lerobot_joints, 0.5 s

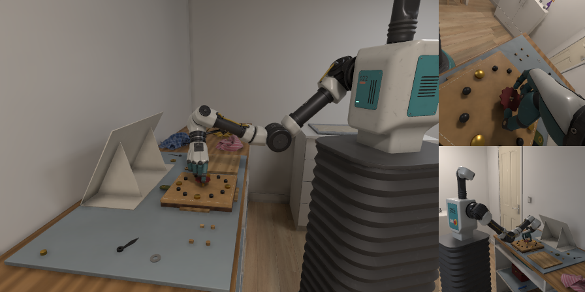R joints 39 9 75 47 -107 -73, 540 -195 67, 0 0 -100, 9 100 0, 31, tips 15 15 110, 16 79 112, 7 45 63, -10 43 56, -22 42 51. Torso joints 391. Base. Camera 635 620 434, -18 -94 -28, -98 19 0
{"j1.pos": 39.3, "j2.pos": 9.0, "j3.pos": 74.9, "j4.pos": 46.7, "j5.pos": -106.8, "j6.pos": -73.3, "grip.pos": 32, "thumb_x.pos": 15.1, "thumb_y.pos": 15.4, "thumb_z.pos": 110.3, "index_x.pos": 15.6, "index_y.pos": 78.6, "index_z.pos": 111.5, "middle_x.pos": 6.5, "middle_y.pos": 44.6, "middle_z.pos": 63.0, "ring_x.pos": -9.7, "ring_y.pos": 42.7, "ring_z.pos": 56.0, "little_x.pos": -21.8, "little_y.pos": 42.1, "little_z.pos": 50.8, "t1.pos": 390.7, "forward.pos": 0.0, "left.pos": 0.0, "turn_left.pos": 0.0}

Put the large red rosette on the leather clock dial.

{"j1.pos": 38.6, "j2.pos": 8.6, "j3.pos": 71.5, "j4.pos": 45.6, "j5.pos": -103.8, "j6.pos": -76.3, "grip.pos": 17, "thumb_x.pos": 15.2, "thumb_y.pos": 20.3, "thumb_z.pos": 109.4, "index_x.pos": 16.3, "index_y.pos": 73.5, "index_z.pos": 110.5, "middle_x.pos": 6.5, "middle_y.pos": 44.6, "middle_z.pos": 63.6, "ring_x.pos": -9.8, "ring_y.pos": 42.9, "ring_z.pos": 55.7, "little_x.pos": -21.5, "little_y.pos": 42.1, "little_z.pos": 50.8, "t1.pos": 390.7, "forward.pos": 0.0, "left.pos": -0.1, "turn_left.pos": 0.0}
